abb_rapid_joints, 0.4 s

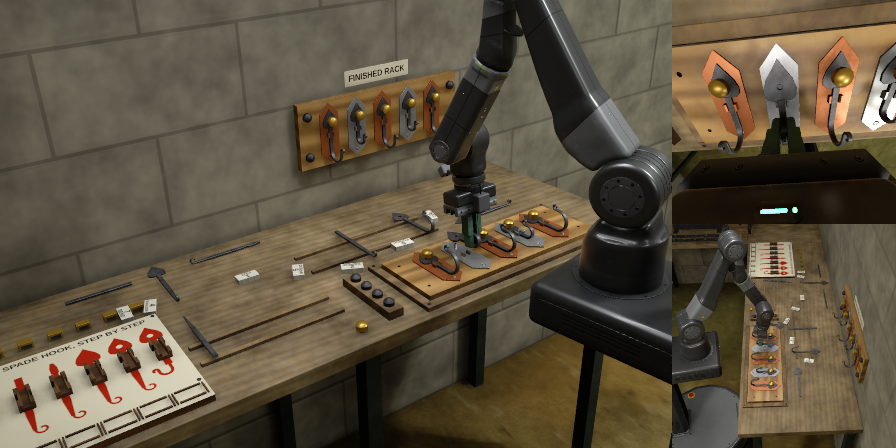R joints -12 41 113 6 33 -164, 388 16 867, -13 3 -99, -16 -99 -1, 9. Torso joints 501. Base. Camera -457 1108 1572, 69 -58 -43, -66 -75 -5
MoveAbsJ [-12.0,41.2,113.0,5.9,33.0,-163.8], vmax, fine, tool0;
g_MoveTo 8.7;
Set_torso [501.1];
Set_base [0.0,0.0,0.0];

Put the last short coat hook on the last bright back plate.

MoveAbsJ [-12.2,42.4,113.3,6.0,31.5,-163.8], vmax, fine, tool0;
g_MoveTo 0.2;
